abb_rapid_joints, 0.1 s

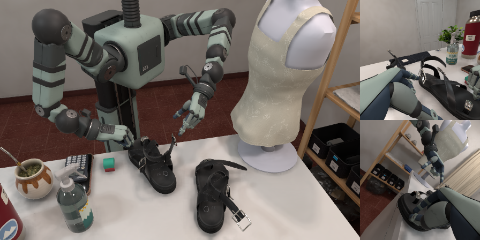R joints 161 35 -75 134 -70 -25 -87, 303 -350 31, 24 33 -91, 80 47 38, 0, tips 13 31 105, 14 46 105, 6 37 55, -9 35 49. L joints 110 -1 73 81 13 -16 -19, 431 -257 107, -46 -53 -72, -68 72 -10, 61, tips 13 11 103, 13 -89 104, 5 -37 62, -9 -34 55. Torso joints 741. Camera 820 -837 662, -44 66 -61, 84 55 -1
T_ROB_R: MoveAbsJ [160.7,35.5,-74.8,133.8,-70.4,-25.4,-86.6], vmax, fine, tool0;
T_ROB_R: g_MoveTo 0.0;
T_ROB_R: Set_thumb [13.1,30.5,104.9];
T_ROB_R: Set_index [14.1,46.3,104.9];
T_ROB_R: Set_middle [5.6,37.4,54.9];
T_ROB_R: Set_ring [-8.8,35.0,49.3];
T_ROB_L: MoveAbsJ [110.0,-0.8,72.5,81.0,12.9,-15.7,-19.2], vmax, fine, tool0;
T_ROB_L: g_MoveTo 60.8;
T_ROB_L: Set_thumb [12.7,10.6,103.2];
T_ROB_L: Set_index [13.1,-88.8,103.9];
T_ROB_L: Set_middle [5.3,-36.8,62.4];
T_ROB_L: Set_ring [-8.7,-33.8,55.3];
Set_torso [741.4];

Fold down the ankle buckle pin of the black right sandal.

T_ROB_R: MoveAbsJ [160.4,35.6,-74.4,133.7,-70.2,-25.0,-86.6], vmax, fine, tool0;
T_ROB_R: Set_thumb [13.0,38.8,102.4];
T_ROB_R: Set_index [14.7,42.0,103.4];
T_ROB_R: Set_middle [5.6,37.5,54.9];
T_ROB_R: Set_ring [-8.8,35.0,49.2];
T_ROB_L: MoveAbsJ [111.4,0.2,73.0,79.8,13.4,-18.4,-18.8], vmax, fine, tool0;
T_ROB_L: g_MoveTo 60.7;
T_ROB_L: Set_thumb [12.6,10.3,103.3];
T_ROB_L: Set_index [13.7,-89.0,104.3];
T_ROB_L: Set_middle [5.3,-37.0,62.9];
T_ROB_L: Set_ring [-8.7,-33.8,55.2];
